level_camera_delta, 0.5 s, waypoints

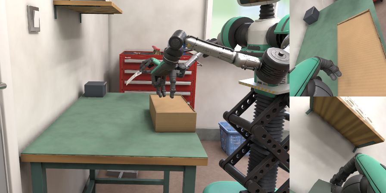R -12 204 1540, -88 47 2, -47 -88 -1, 0, tips 14 39 124, 23 49 125, 6 52 125, -10 43 56, -22 42 51. L 89 227 1039, 6 99 -13, 47 -15 -87, 51, tips 15 -13 124, 24 -80 125, 6 -80 125, -10 -41 66, -22 -39 60. Base. Camera 1152, 0 22 97, 100 -2 0

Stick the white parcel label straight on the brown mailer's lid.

R593482333500496501501t501508497i500499500m499497499r500500500l500500500 L502502513498507498497t500498500i500501500m500501500r500500500l500500500 B500500500
